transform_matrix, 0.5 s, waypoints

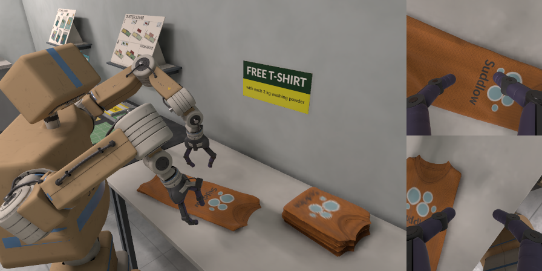R 402 -67 931, 44 6 -89, -45 -85 -28, 52, tips 0 -35 146, 0 34 147. L 455 209 933, 12 19 -97, 94 -35 5, 52, tips 0 35 146, 0 -34 146. Base. Camera 322 -848 1579, 12 89 -44, 99 -16 -5
right matrix: 0.775 -0.450 0.444 0.402 -0.526 -0.849 0.059 -0.067 0.350 -0.279 -0.894 0.931; gripper: 0.052; thumb: 0.000 -0.035 0.146; index: 0.000 0.034 0.147
left matrix: 0.328 0.937 0.124 0.455 0.918 -0.347 0.194 0.209 0.225 0.050 -0.973 0.933; gripper: 0.052; thumb: 0.000 0.035 0.146; index: 0.000 -0.034 0.146
base: 0.000 0.000 0.000

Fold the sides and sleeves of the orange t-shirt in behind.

right matrix: 0.821 0.103 0.562 0.387 -0.056 -0.964 0.259 0.012 0.568 -0.244 -0.786 0.907
left matrix: 0.461 0.863 0.209 0.467 0.819 -0.504 0.274 0.220 0.341 0.045 -0.939 0.909; gripper: 0.053
base: 0.000 0.000 -0.001
